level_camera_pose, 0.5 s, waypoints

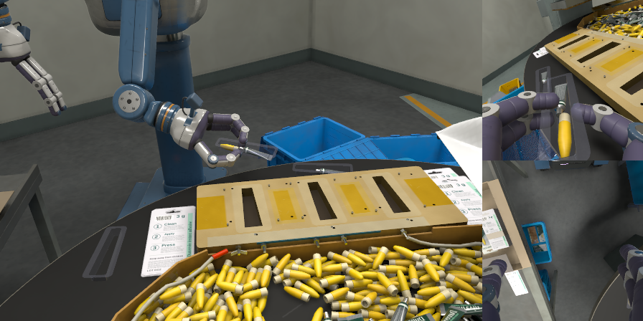R -427 280 738, -1 100 0, 100 1 -10, 126, tips 0 -75 146, 12 74 147, -12 74 147. L -14 388 728, 90 36 -23, -35 31 -88, 13, tips 0 17 129, 12 -12 130, -12 -16 131. Camera 460, -3 49 87, 100 5 0
R393570435499600500600501490126t500500500i500500500m500500500 L497597432590536477465531412013t500500500i500500500m500500500

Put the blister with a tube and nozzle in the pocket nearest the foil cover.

R393570434 L498597431589536473461531413000t500497499m500503499
